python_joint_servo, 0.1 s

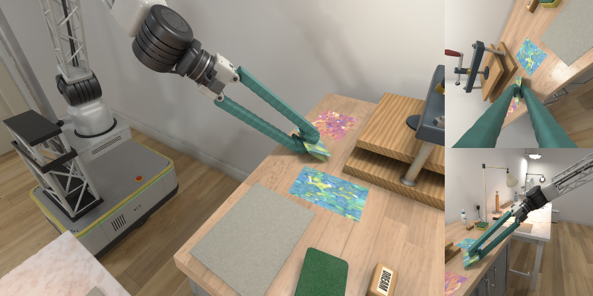R joints 99 28 98 69 40 -11, 144 -1042 881, 51 -57 -64, -43 48 -77, 11. Torso joints 187. Camera -395 -1212 1271, 61 50 -61, 61 -79 -4
arm.servo_j([1.726, 0.493, 1.708, 1.196, 0.696, -0.196])
arm.gripper.move(0.011)
torso.move(0.187)

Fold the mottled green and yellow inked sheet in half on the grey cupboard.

arm.servo_j([1.720, 0.493, 1.690, 1.178, 0.698, -0.167])
arm.gripper.move(0.051)
